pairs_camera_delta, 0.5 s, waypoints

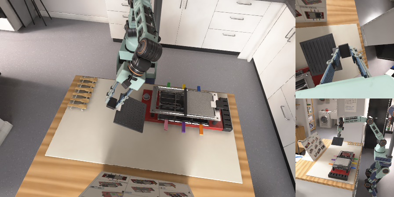R -147 9 739, -55 62 56, -84 -39 -38, 37. Base. Camera 892, 4 -57 -82

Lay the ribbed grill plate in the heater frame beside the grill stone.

position x=+142 y=-80 z=+45 rotation rx=+0.2 ry=+0.6 rz=-0.1 grip=-11 | base forward=+0 left=+0 turn_left=+0.0
